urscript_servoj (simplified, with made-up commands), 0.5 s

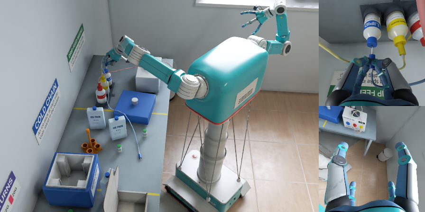R joints -10 59 90 138 -56 114 -56, 179 -437 411, 67 33 -67, 18 -94 -29, 126, tips 0 -73 123, 72 0 123, 0 72 123, -72 0 123. L joints 98 29 -113 51 82 -58 41, 711 253 205, 52 34 -78, -85 26 -45, 7, tips 0 5 121, 6 0 121, 0 -15 122, -16 0 121. Torso joints 490. Base. Camera -698 1227 1485, 50 -51 -70, -71 -70 0
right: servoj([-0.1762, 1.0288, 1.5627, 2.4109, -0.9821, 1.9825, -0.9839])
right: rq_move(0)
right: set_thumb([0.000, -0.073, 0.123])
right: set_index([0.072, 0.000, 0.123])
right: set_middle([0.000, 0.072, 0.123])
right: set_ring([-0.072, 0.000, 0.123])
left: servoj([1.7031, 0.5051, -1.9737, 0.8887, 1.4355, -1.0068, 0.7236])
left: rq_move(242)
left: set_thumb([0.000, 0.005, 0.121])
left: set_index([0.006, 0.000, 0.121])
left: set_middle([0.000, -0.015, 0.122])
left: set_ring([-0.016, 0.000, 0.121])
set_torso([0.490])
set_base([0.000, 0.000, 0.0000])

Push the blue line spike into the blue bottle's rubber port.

right: servoj([-0.1761, 1.0287, 1.5618, 2.4109, -0.9825, 1.9823, -0.9842])
left: servoj([1.6735, 0.4775, -1.9575, 0.7968, 1.4487, -0.9948, 0.6591])
left: rq_move(255)
left: set_thumb([0.000, -0.007, 0.113])
left: set_index([-0.013, 0.000, 0.108])
left: set_middle([0.000, 0.004, 0.111])
left: set_ring([0.003, 0.003, 0.110])
set_base([0.000, 0.000, -0.0001])
